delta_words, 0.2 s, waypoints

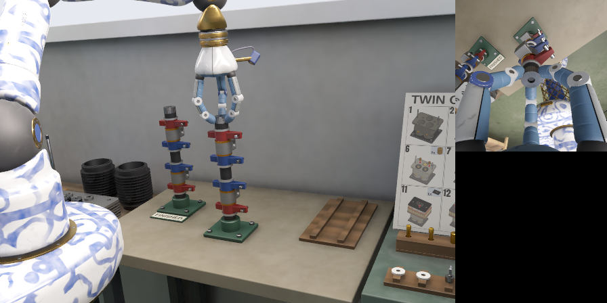R -33 212 993, 0 100 -1, -14 -1 -99, 23, tips 0 -19 146, 17 10 146, -17 9 146. Base. Camera 1268, -2 28 96, 100 9 0

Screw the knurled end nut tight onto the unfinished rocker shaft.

R right 1 up 2 near 2 cw 17 close 15t500525486i470484479m529482479 B500500500
